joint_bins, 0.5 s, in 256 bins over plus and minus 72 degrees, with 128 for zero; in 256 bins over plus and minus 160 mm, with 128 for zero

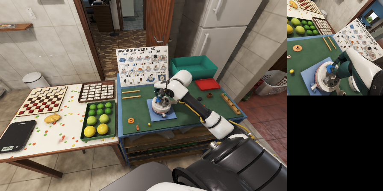R joints 0 46 120 43 -73 12, 443 -358 163, 2 0 -100, 98 18 2, 0, tips 15 37 124, 16 55 125, 6 44 64, -9 41 58, -21 40 52. Torso joints 439. Base. Camera 61 -45 701, 59 -33 -73, -48 -87 0

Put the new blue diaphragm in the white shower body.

124 135 119 134 140 124 1 128 128 128 128 128 128 128 129 127 128 129 127 128 129 127 128 128 128 128
